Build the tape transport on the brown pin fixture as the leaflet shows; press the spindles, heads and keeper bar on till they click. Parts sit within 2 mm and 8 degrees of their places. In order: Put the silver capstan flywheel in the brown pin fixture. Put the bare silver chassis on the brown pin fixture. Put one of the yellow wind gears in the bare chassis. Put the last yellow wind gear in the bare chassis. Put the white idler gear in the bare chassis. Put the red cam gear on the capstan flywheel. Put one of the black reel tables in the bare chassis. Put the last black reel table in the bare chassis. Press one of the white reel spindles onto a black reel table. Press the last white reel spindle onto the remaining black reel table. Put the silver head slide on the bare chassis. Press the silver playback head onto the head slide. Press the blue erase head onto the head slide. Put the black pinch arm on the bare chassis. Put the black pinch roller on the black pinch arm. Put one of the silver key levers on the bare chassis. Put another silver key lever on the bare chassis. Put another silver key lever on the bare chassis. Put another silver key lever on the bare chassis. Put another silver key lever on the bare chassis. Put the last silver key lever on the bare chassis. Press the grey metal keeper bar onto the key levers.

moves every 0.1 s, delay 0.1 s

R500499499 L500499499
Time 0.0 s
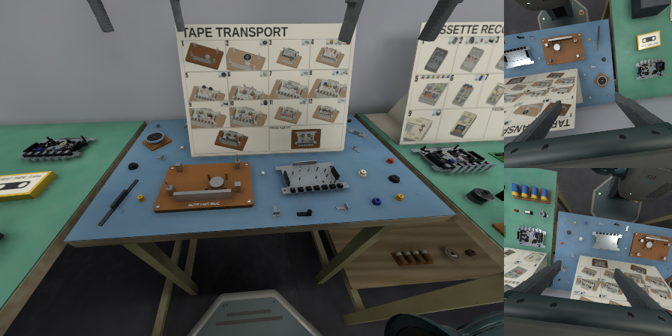C543 R553509334500600500400500494128e611468277 L446508357500600500400500494128e406465286

B496497500
B485490501
R501499497 B472482502
L503496494 B461475503
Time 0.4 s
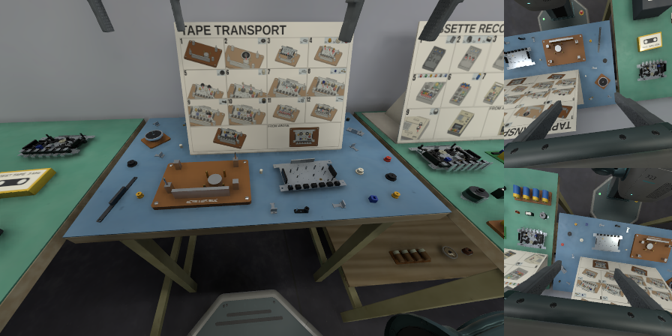C544 R553509333500600500400500494128e611467275 L446508357500600499400500494128e407465284

B457472503
B460474503
B470480502
B483489501
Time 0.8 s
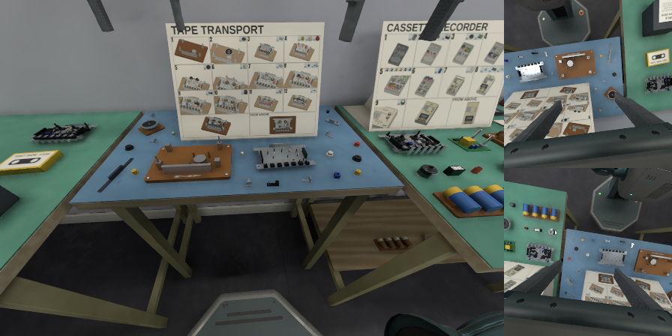C543 R553508334499600501400499494128e610468278 L446507357500600500400500494128e406465287

hold
hold
hold
hold
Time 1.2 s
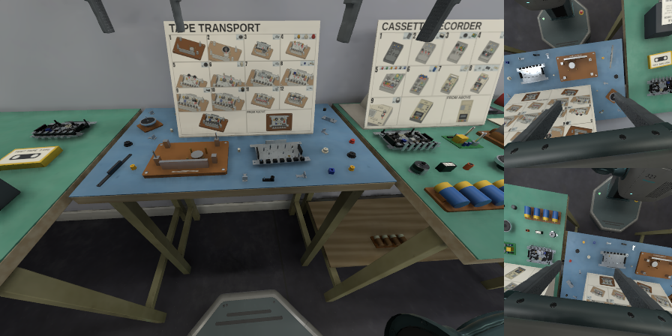C544 R553509334500600500400500494128e611468276 L446508357500600500400500494128e407465286

hold
hold
hold
hold
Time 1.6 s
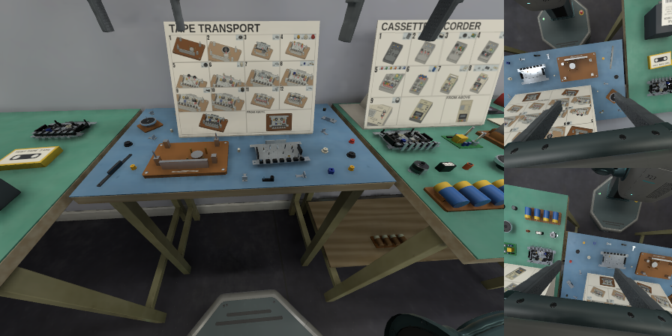C543 R553509334500600500400500494128e611468277 L446508357500600500400500494128e406465286

hold
L500499498
Re501498502 Le499498502
hold
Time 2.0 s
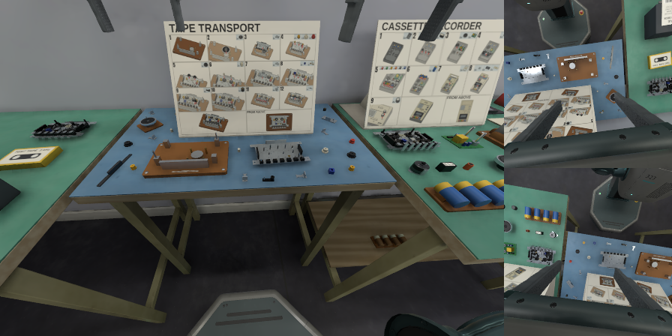C543 R553509334500600500400500494128e611468277 L446508357500600500400500494128e406465286

Re503494502 Le496493502
Re504493502 Le496492502
R500500499e505491503 Le494489502
Re505490503 Le494489502
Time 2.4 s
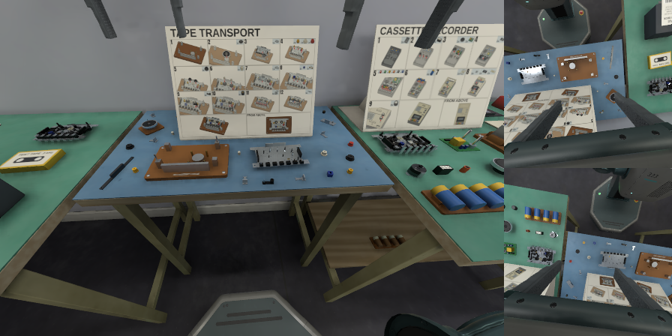C543 R553512334500600500400500494128e612469277 L446511357500600500400500494128e405466286

Re505489503 L499500499e494488502
Re505488503 Le493486502
Re506487504 Le493485503
Re507485504 Le492484503
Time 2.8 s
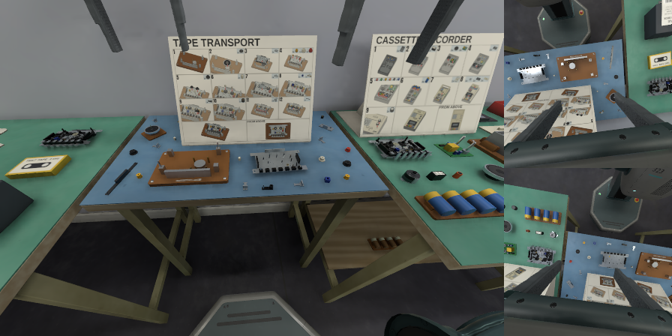C543 R553518334500600500400500494128e614470277 L446517357500600500400500494128e402467286

Re507484505 Le492483504
Re507483505 Le492482504
Re507483505 Le493481504
Re506483506 Le493481504
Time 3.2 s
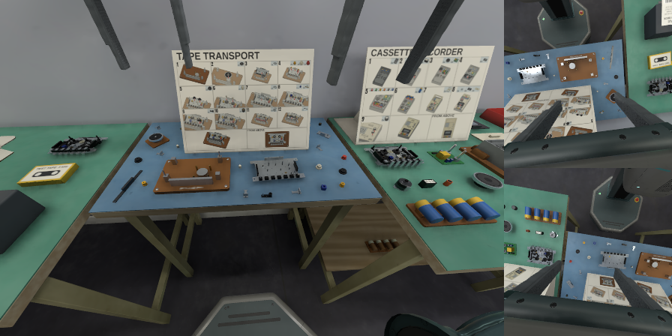C543 R553526334500600500400500494128e616473278 L446525357500600500400500494128e400469286

Re506483506 Le493481505
Re506482506 Le493481505
Re505482506 Le494481505
R499499498e505483507 Le494482506
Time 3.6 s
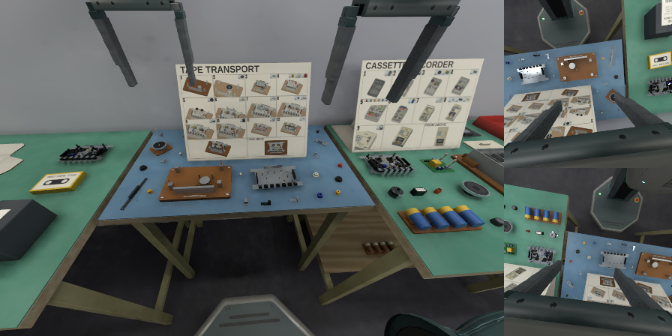C543 R553536334500600500400500494128e619475280 L446535357500600500400500494128e397470287

Re505483507 Le495482506
Re504483507 Le495482507
Re504482507 Le495482507
Re504482507 Le495482507
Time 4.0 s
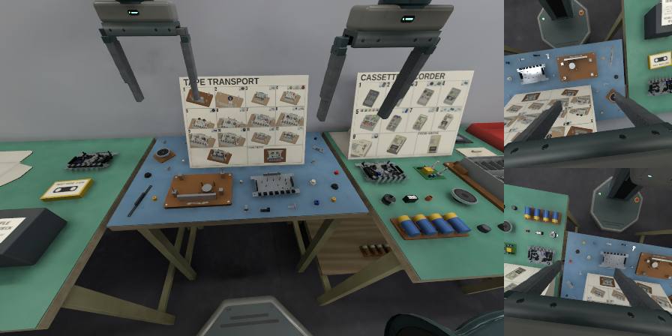C543 R553545333500600500400500494128e621478282 L446544357500600500400500494128e395472289

Re503482508 Le496482507
Re503483508 Le497482507
Re503483508 Le497483507
Re502483508 Le497483508
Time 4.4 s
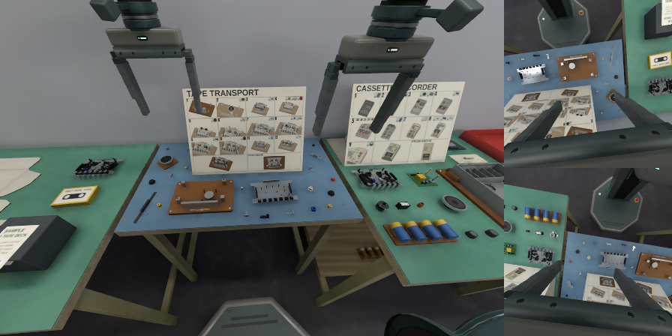C543 R553553333500600500400500494128e622481284 L446553357500600500400500494128e393475291

Re502482508 Le497483508
Re502482509 Le498482508
Re501482509 Le498482509
Re501482509 Le499482509
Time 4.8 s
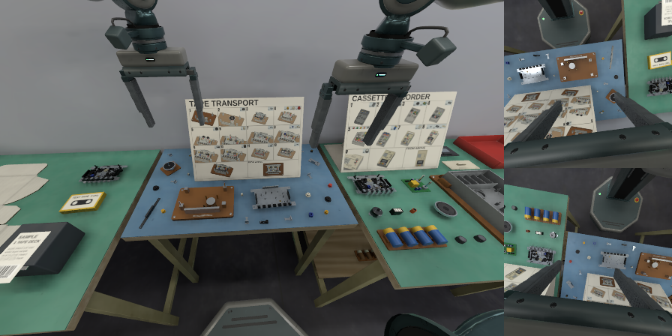C543 R553562333500600500400500494128e623483286 L446562357500600500400500494128e392477293

Re500484508 Le499484508
Re500486507 Le499487507
R500498499e500489506 Le499490507
Re500491506 Le500492506
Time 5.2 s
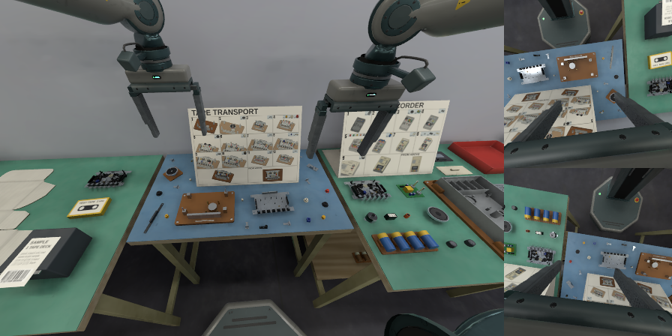C543 R553570333500600500400500494128e623485288 L446569357500600500400500494128e392479295

L500498499
Re499495505 Le500495504
hold
hold
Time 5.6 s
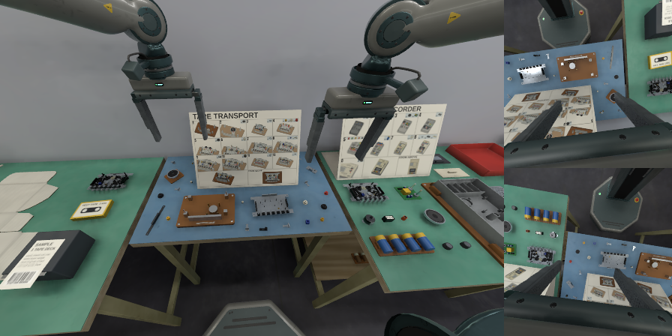C543 R553573333500600500400500494128e623486289 L446572357500600500400500494128e392480295

hold
hold
L493507503500499500494e492510508
L486516507500499500481e483522513
L476530513500498500500e472540519
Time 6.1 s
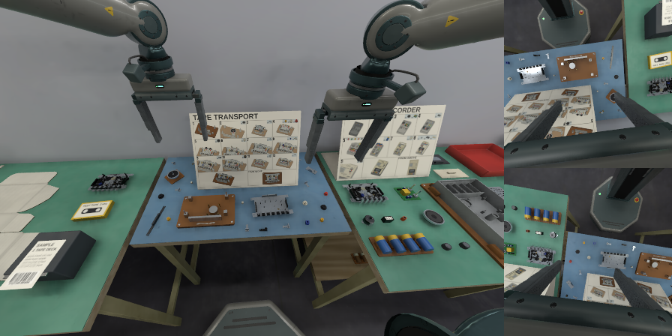C543 R553573333500600500400500494128e623486289 L445574357500600500400500494110e389483297

L468541518500497500487e465554521
L462548521500496500500e462563520
L460550522501495500489
L462549521501495500500e475551512
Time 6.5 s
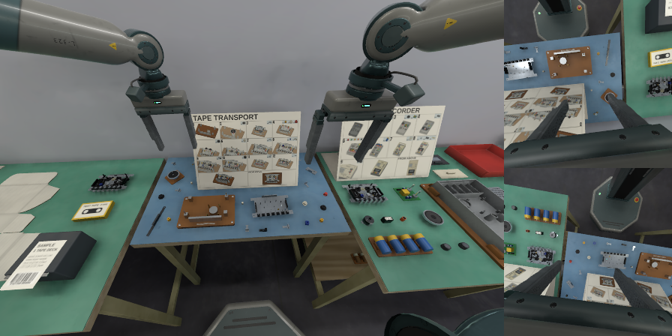C543 R553574333500600500400500494128e624486289 L436586363500600499400500491096e380497302

L465545520501496500488e481546510
L466544519500496500500
L466544519501497500491
L467545518501497500500
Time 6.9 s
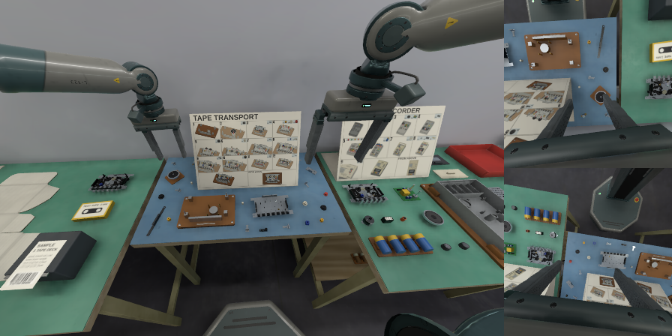C543 R553573333500600500400500494128e624486289 L422605371500600499401500485064e372517307

L471543517501497500500
L479537511
L488530506e502516508
L496523501e502512506
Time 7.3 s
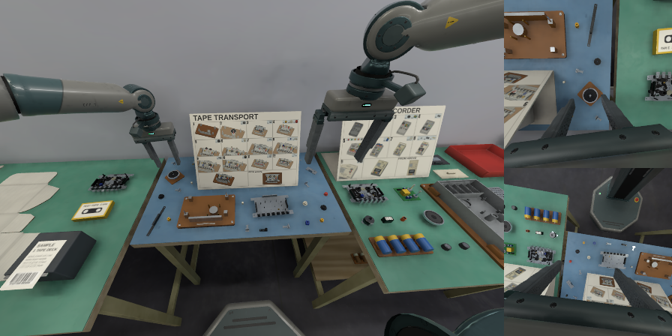C543 R553573333500600500400500494128e624486289 L413620377501600499402501482064e370525309

L499518500e501513505
L500511499e500513504
hold
hold
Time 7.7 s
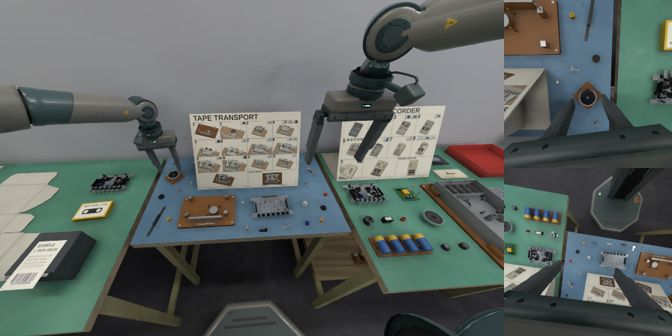C543 R553574333500600500400500494128e624486289 L412626377500600500402500482064e370528309

hold
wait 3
L501498499
L501498498
hold
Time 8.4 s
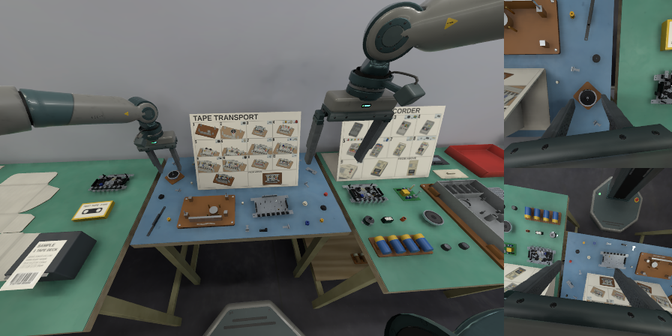C543 R553574333500600500400500494128e624486289 L413626377500600500402500482064e370529309

hold
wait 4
L500505500
L500512501500500501496
L500516502
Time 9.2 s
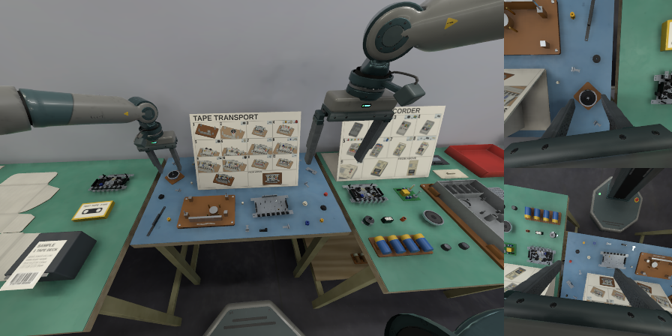C543 R553574333500600500400500494128e624486289 L413627377500600500402500482062e370530310

R500499499 L500516501500499500496
L500515500
L500513499
L500509499
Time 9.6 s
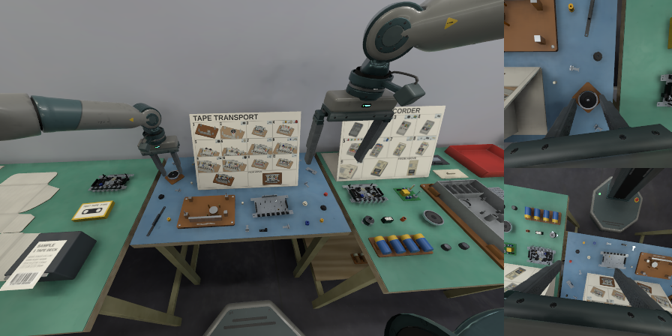C543 R553574333500600500400500494128e624486289 L413633378500600500402500481056e371533311

hold
hold
hold
L500499499500500500494
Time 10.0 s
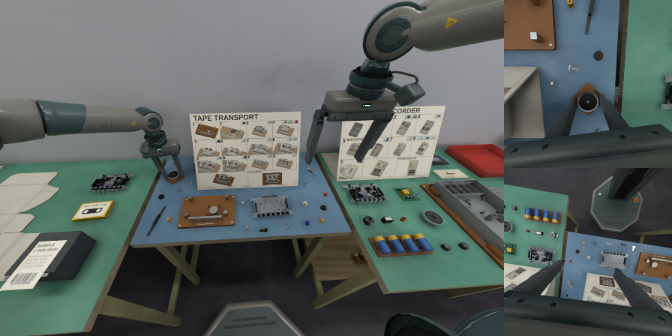C543 R553573333500600500400500494128e624486289 L413635378500600500402500481056e371534311

hold
hold
L500498499501501500494
hold
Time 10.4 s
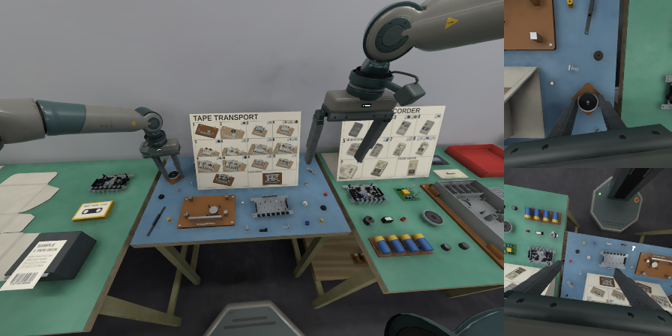C543 R553573333500600500400500494128e624486289 L413635378500600500402500481049e371534311

hold
L500499499
L500499499500500500494
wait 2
L500488499
L501476498
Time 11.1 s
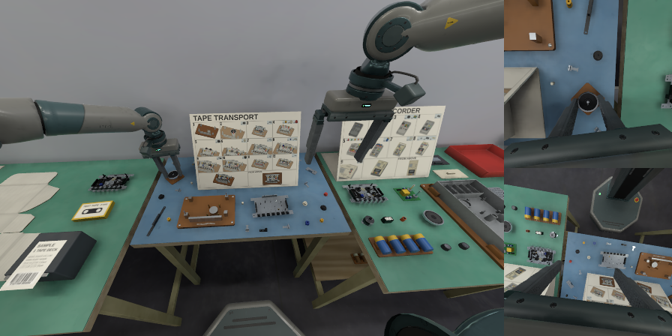C543 R553573333500600500400500494128e624486289 L413635378500600500402500482048e370533311

L506463494
L514460487e502476495
L529469475
L542482463
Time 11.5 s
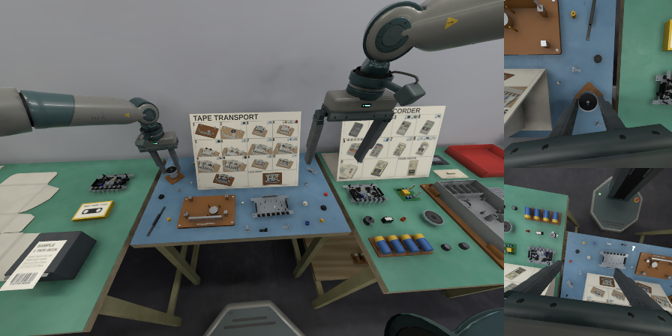C543 R553573333500600500400500494128e624486289 L414625376500600501402500482048e369528309

L552494454499500501500
L555498451
L556499450e516487509
L556499450e521487512
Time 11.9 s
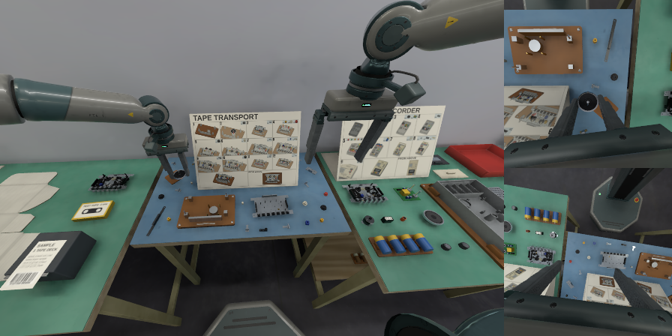C543 R553573333500600500400500494128e624486289 L430620362499600501402499482048e372522309

L556499450e525487514
L556500450e529490517
L554500452e532491518
L549501456e533492518
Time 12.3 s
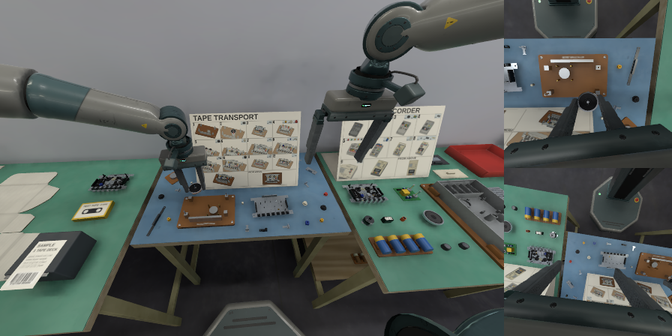C543 R553573333500600500400500494128e624486289 L452621343499600501402499482048e383516315

L536508467e527499516
L522515479e520507514
L510520490
L503519496
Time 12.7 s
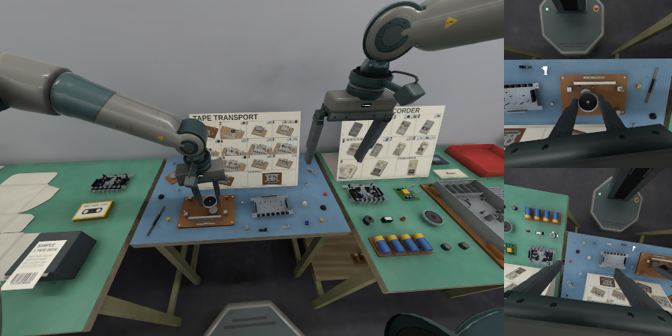C543 R553573333500600500400500494128e623486289 L463624332499600500402499482048e391516320

L500513498
hold
hold
hold
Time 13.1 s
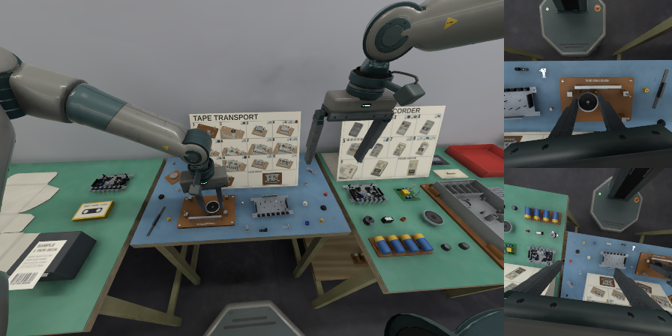C543 R553574333500600500400500494128e624486289 L464628332499600500402499482048e392519321

hold
hold
hold
L499499499
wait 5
L499500499
L499501499
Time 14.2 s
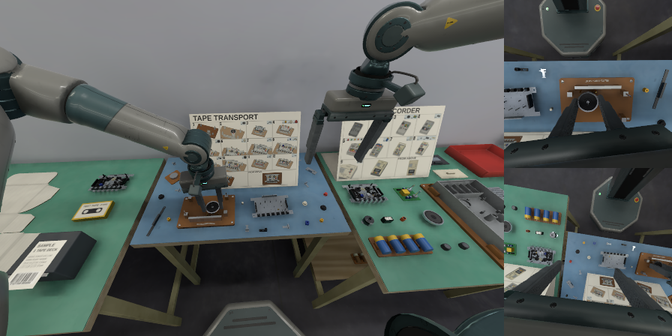C543 R553574333500600500400500494128e623486289 L464628332499600500402499482048e391519321

L499502499
L499503499
L499504499
L500504499
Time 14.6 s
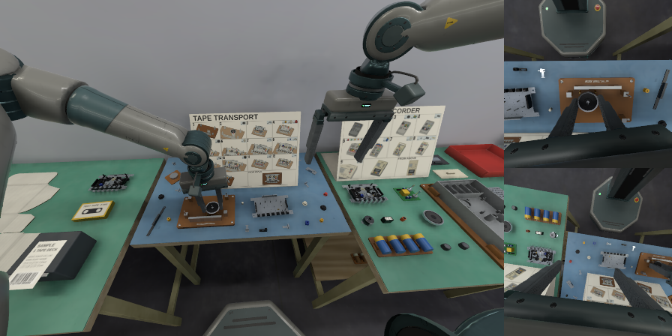C543 R553574333500600500400500494128e623486289 L464630332499600500402499482048e391520321

L500504499
L500504499
L499503499
L499502499
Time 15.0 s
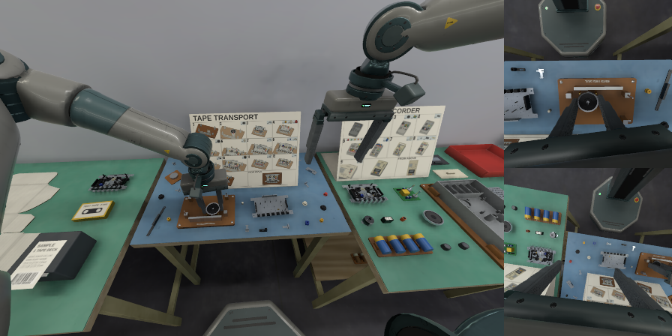C543 R553574333500600500400500494128e623486289 L464631332499600500402499482048e391521321

hold
hold
hold
L500499499500499500510
L500499499500499500505
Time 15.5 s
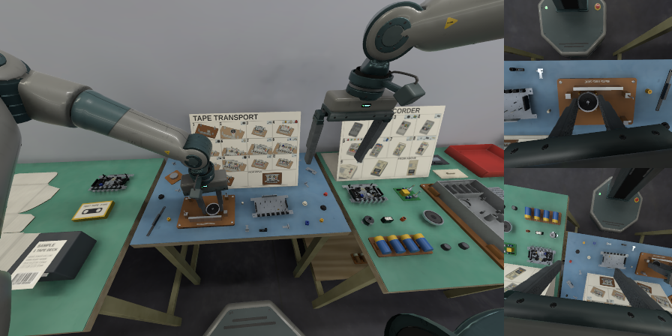C543 R553574333500600500400500494128e623486289 L464632332499600500402499482058e391521321

hold
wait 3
R492508499e496507512 L499489499
R484518500e493515524 L499477499
R473532501500499500500e487524539 L494465499500499500500
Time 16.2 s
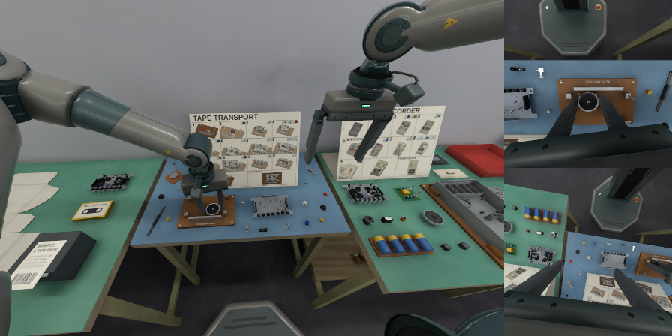C543 R552575333500600500400500494128e623488292 L464630332499600500402499481053e391519321

R465542502e477523545 L486459497500497500494
R458550502 L469461495500491500500
R455553502500499500500 L453465492500487499494e454481460
R453554502 L441469491500483499500
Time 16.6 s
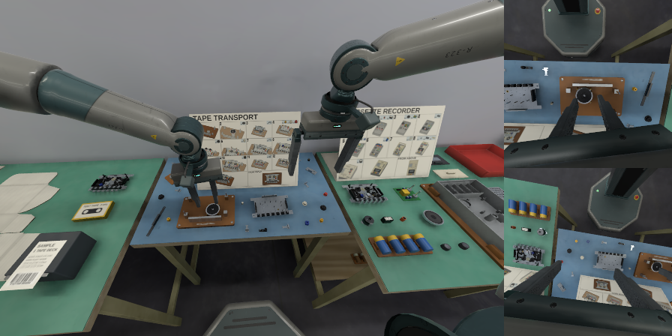C543 R540590335500600500400500493128e612495308 L457617331499600500403500475041e380511311

R453554502501498500500e448518545 L436472489500482500495
R454554502e447521542 L435473489500481500500
R458552503e450524537 L435473490500481501494e445513445
R468547502500499501500e460525530 L435473490499481501500
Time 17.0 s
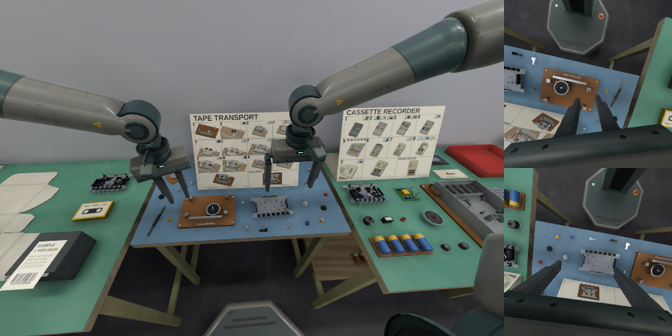C543 R524609336501600500400501492128e594501323 L436607328501600501411501455030e361510292

R479540501e472525523 L435474490499481501496
R490531500e488527517 L438474491499482501500
R496525500501500501500e500530514 L443476491500483501500e466526452
R500521500e503527510 L454483492500486501500e474527464
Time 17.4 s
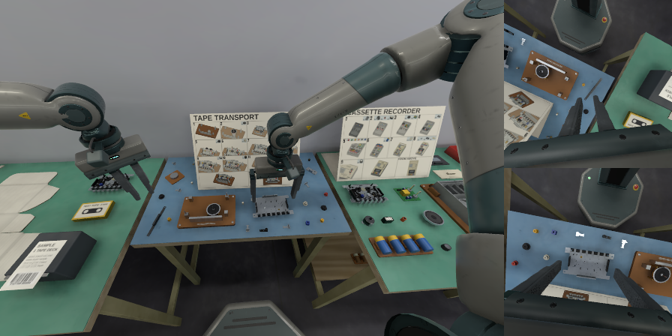C543 R517623337501600499400501491128e588510330 L414598326501600500423501436026e346517272

R501519500 L465491494500489501500
L479502497
R501506499 L491509499500497501497
R501501499 L498509499
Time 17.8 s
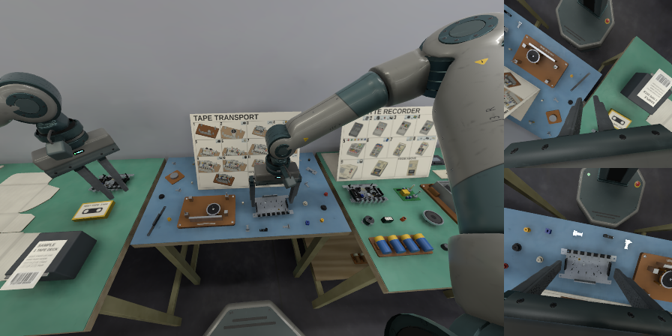C543 R517629337500600500400500491128e588515332 L402596324501600500431501427026e340523265

hold
L501500499500500501500
hold
hold
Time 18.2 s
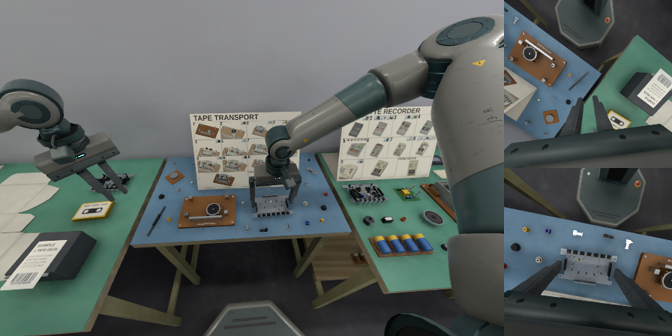C543 R517629337500600500400500491128e588515332 L401598324500600500432500427023e340524265

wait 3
L502499499
R502499498 L503499499
hold
hold
